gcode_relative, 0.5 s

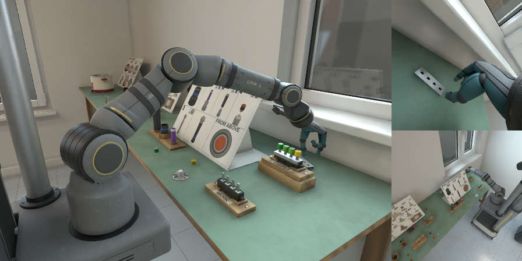R 670 -91 60, 3 -1 -100, 91 -42 3, 19, tips 12 17 105, 13 62 106, 5 36 63. Base. Camera -9 -498 379, 50 80 -33, 85 -53 -1

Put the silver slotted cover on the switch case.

G91 G1 X5.3 Y9.0 Z-10.7 A0.0 B0.0 C-0.2 S19.6
